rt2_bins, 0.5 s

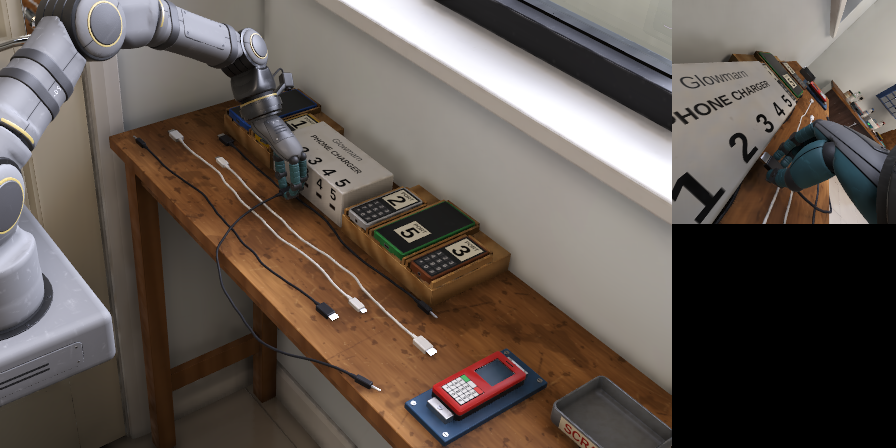R 552 78 836, 0 -3 -100, 1 -100 3, 13, tips 13 26 105, 18 52 105, 3 52 106. Base. Camera -150 -934 1689, 50 63 -60, 81 -59 5

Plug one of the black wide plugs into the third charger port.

0 136 128 128 127 129 126 255 128 128 128 128 128 128 128 128 128 128 128 128
